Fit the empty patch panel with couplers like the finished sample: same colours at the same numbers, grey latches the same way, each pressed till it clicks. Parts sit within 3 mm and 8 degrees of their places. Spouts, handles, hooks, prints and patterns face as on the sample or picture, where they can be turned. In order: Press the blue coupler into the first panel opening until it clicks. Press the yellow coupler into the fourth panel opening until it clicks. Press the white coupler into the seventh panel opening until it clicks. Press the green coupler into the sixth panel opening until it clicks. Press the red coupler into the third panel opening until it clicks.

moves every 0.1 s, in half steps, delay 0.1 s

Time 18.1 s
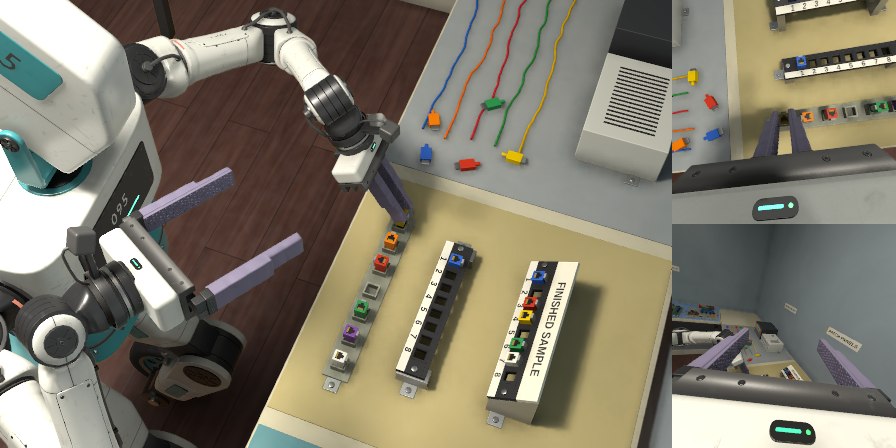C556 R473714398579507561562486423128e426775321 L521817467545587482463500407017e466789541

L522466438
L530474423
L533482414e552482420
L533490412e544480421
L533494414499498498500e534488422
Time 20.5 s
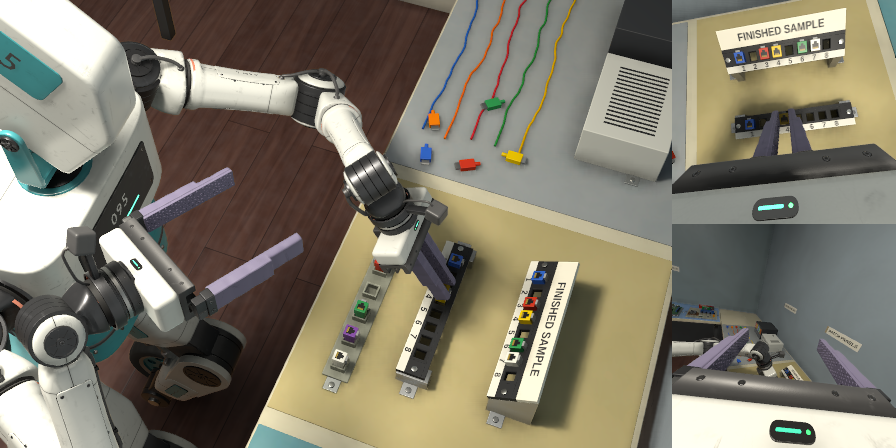C556 R473714398579507561562486423128e426775321 L535817428545587482463500407017e484788506

L501516496
L501514497
hold
hold
hold
L500510500
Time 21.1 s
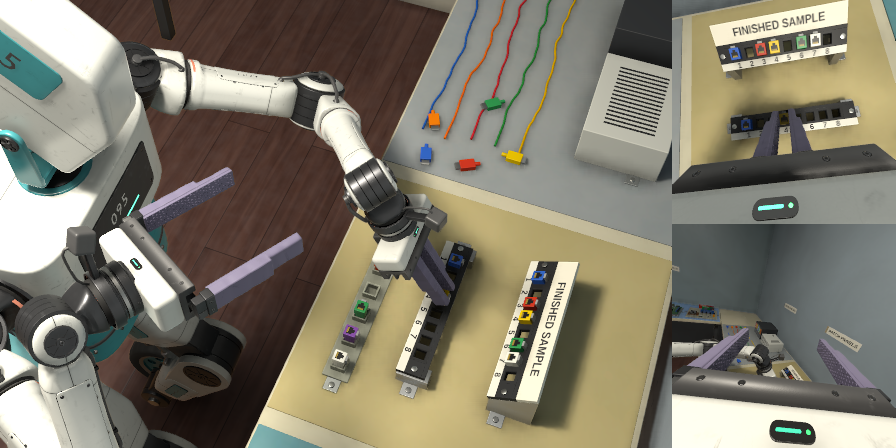C556 R473714398579507561562486423128e426775321 L535819428545588482463500407017e483789505

L500522500
L500530500
L500532500
L500544500
R506502498 L500556500
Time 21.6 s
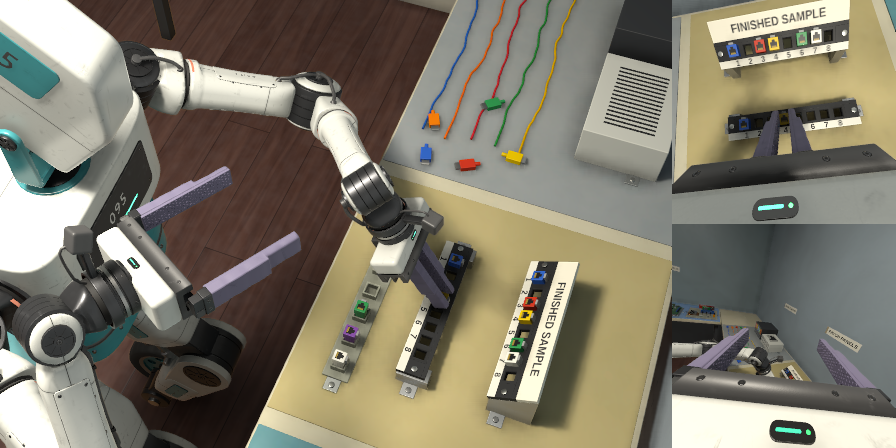C556 R472714398579507562562485423128e426775321 L535821428547586481463500407017e482791507

L500558500
L500556500
L500540500
L500524500
L500508500
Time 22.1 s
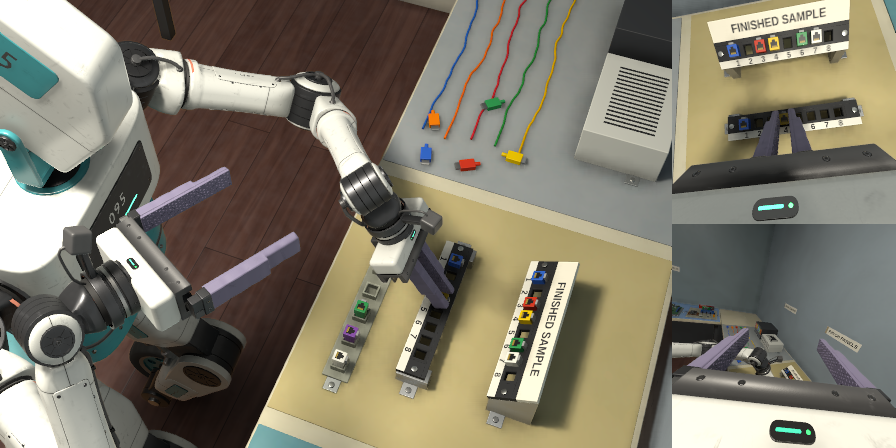C556 R473714398579507561562486423128e426775321 L535822428547586481463500407017e482791507

L500496500
L500492500
hold
hold
L500492500501500504516
hold
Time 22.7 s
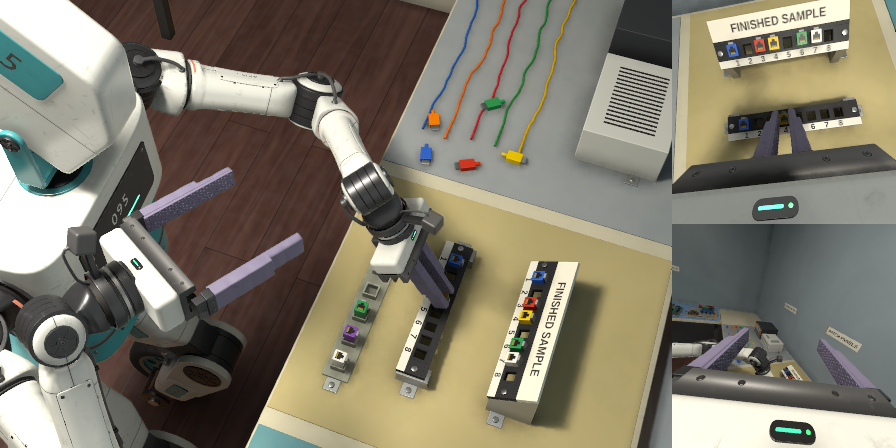C556 R473714398579507561562486423128e426775321 L535822428546587481463500407017e482791507

hold
hold
L498496501
L498484501
L490474495
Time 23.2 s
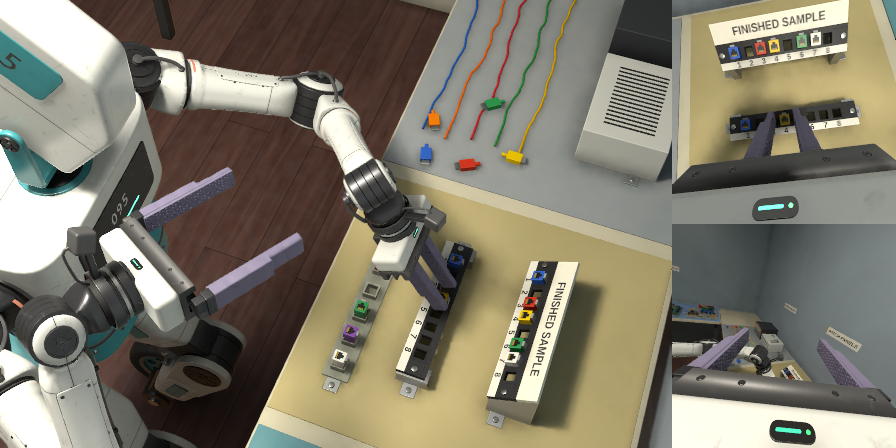C556 R473714398579507561562486423128e426775321 L535819428545587482463500407033e483789506

L477472486
L458474474e508486480
L437480460e511478475
L421486450e515464474
L414492448499500498500e516452472
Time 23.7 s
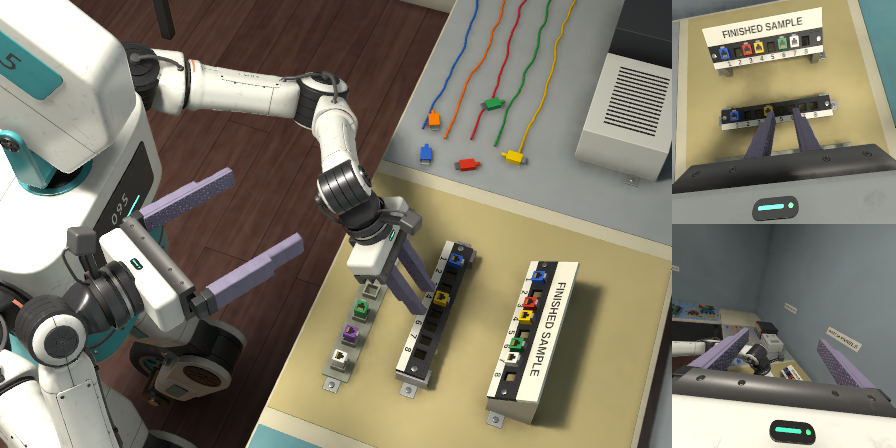C556 R473714398579507561562486423128e426775321 L521812419545587482463500407033e486783500

L411498447e514452464
L412502449e510456453
L420506452e506464448
L432510459500500500500e504468453
L450514468e501476464
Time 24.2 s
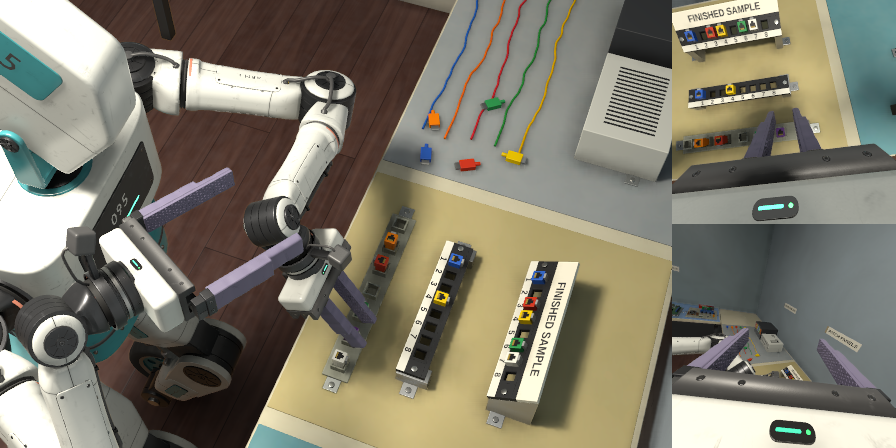C556 R473714398579507561562486423128e427775321 L499813406547587482463501407033e488772488

L466514479
L481512487
L492508494
hold
L501500502
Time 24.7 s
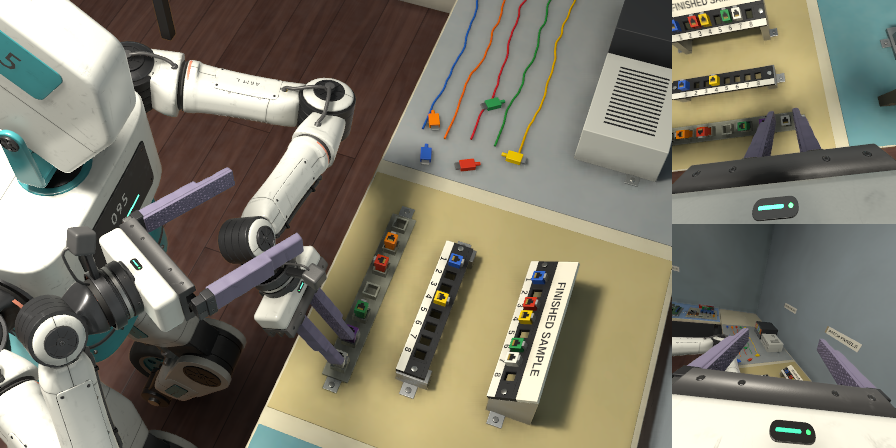C556 R473714398579507561562486423128e426775321 L494816403547587482463500407033e488772484

hold
L500510500
L502526499
L502534499
L500532500
